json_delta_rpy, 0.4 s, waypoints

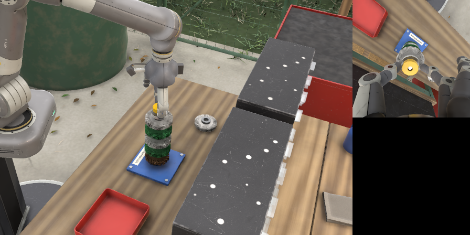R 551 -27 263, 0 0 -100, -17 99 0, 47, tips 0 -37 176, 30 115 165, 0 33 178, -30 113 166. Camera 562 -985 1012, 4 77 -64, 100 1 7

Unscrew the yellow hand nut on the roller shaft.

{"arm": {"position": {"x": 1.5, "y": -1.0, "z": -0.3}, "rotation": {"roll": 0.0, "pitch": 0.0, "yaw": -45.4}, "thumb": {"thumb_x": 0.0, "thumb_y": 1.2, "thumb_z": 0.0}, "index": {"index_x": 0.0, "index_y": 9.7, "index_z": -7.2}, "middle": {"middle_x": 0.0, "middle_y": 0.5, "middle_z": 0.1}, "ring": {"ring_x": 0.0, "ring_y": 11.2, "ring_z": -9.0}}}
